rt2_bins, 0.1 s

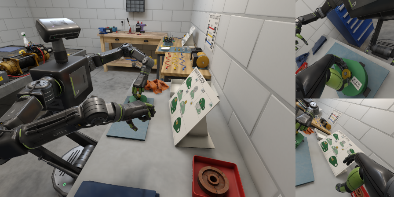R 521 -276 184, 33 31 -89, 62 65 45, 70, tips 15 5 125, 24 89 125, 6 89 125, -10 40 66, -21 39 59. L 416 128 74, 0 0 -100, 36 93 0, 25, tips 16 -27 124, 24 -67 125, 7 -68 125, -10 -43 55, -22 -42 51. Base. Camera 609 -768 575, -12 86 -50, 99 15 2

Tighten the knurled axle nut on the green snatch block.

0 128 128 128 128 128 128 69 128 128 128 128 128 128 128 128 128 128 128 128 128 128 128 128 128 128 127 128 97 226 128 128 128 128 128 128 128 128 128 128 128 128 128 128 128 128 128 128
